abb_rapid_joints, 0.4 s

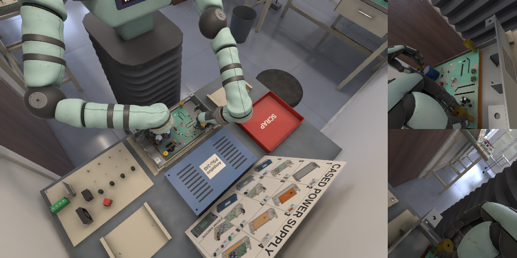R joints 45 45 -60 95 135 -130 -79, 331 -213 47, 0 0 -100, -100 -2 0, 20, tips 13 23 104, 18 55 105, 3 55 105. L joints 75 -6 -65 7 139 -104 -89, 471 -29 45, 0 0 -100, 77 64 0, 1, tips 16 -30 104, 16 -52 105, 4 -35 99. Torso joints 322. Base. Camera 699 -352 731, -31 37 -88, 65 75 8
T_ROB_R: MoveAbsJ [44.7,45.2,-60.1,94.8,135.2,-129.9,-78.9], vmax, fine, tool0;
T_ROB_R: g_MoveTo 19.5;
T_ROB_R: Set_thumb [12.5,23.0,104.4];
T_ROB_R: Set_index [17.8,55.0,105.2];
T_ROB_R: Set_middle [3.4,55.3,105.5];
T_ROB_L: MoveAbsJ [74.7,-6.0,-65.5,6.6,138.7,-104.1,-89.1], vmax, fine, tool0;
T_ROB_L: g_MoveTo 1.1;
T_ROB_L: Set_thumb [15.8,-29.6,103.7];
T_ROB_L: Set_index [15.8,-51.6,105.2];
T_ROB_L: Set_middle [4.2,-35.0,98.9];
Set_torso [322.2];
Set_base [0.0,0.0,0.0];

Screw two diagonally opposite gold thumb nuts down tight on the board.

T_ROB_R: MoveAbsJ [44.7,45.4,-60.1,95.3,135.1,-129.7,-78.6], vmax, fine, tool0;
T_ROB_R: Set_thumb [11.8,22.9,104.5];
T_ROB_R: Set_index [17.9,54.7,105.1];
T_ROB_R: Set_middle [3.3,56.1,105.3];
T_ROB_L: MoveAbsJ [75.3,-7.4,-64.8,3.9,138.2,-104.7,-90.1], vmax, fine, tool0;
T_ROB_L: g_MoveTo 0.0;
T_ROB_L: Set_thumb [10.1,-54.4,91.8];
T_ROB_L: Set_index [16.8,-29.2,95.3];
T_ROB_L: Set_middle [4.1,-40.0,103.3];
Set_base [-0.1,0.1,0.0];
